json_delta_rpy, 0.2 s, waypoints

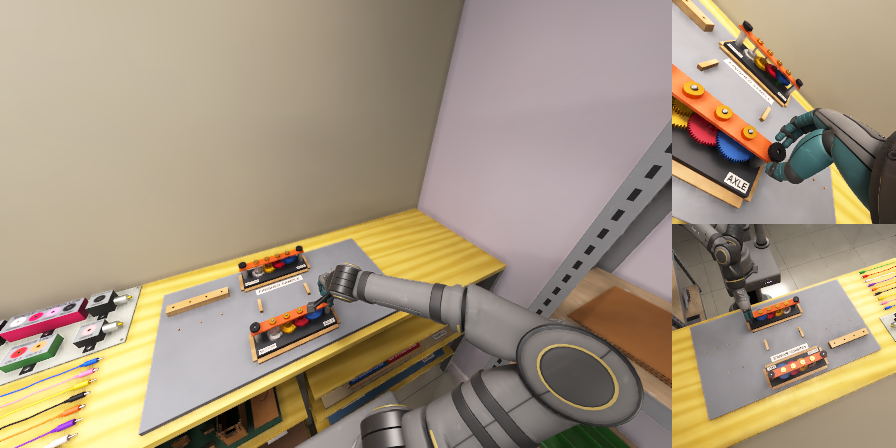R 410 -31 95, 6 -1 -100, 99 -10 6, 30, tips 11 18 104, 21 61 105, 5 61 106. Base. Camera 20 121 625, 76 -35 -55, -42 -91 0

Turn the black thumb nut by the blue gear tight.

{"arm": {"position": {"x": 0.3, "y": -0.1, "z": -0.1}, "rotation": {"roll": 0.0, "pitch": 0.0, "yaw": 2.5}, "grip": 0.38, "thumb": {"thumb_x": 0.6, "thumb_y": -0.4, "thumb_z": 0.0}, "index": {"index_x": -0.8, "index_y": -0.1, "index_z": 0.0}, "middle": {"middle_x": 0.0, "middle_y": 0.3, "middle_z": 0.0}}}
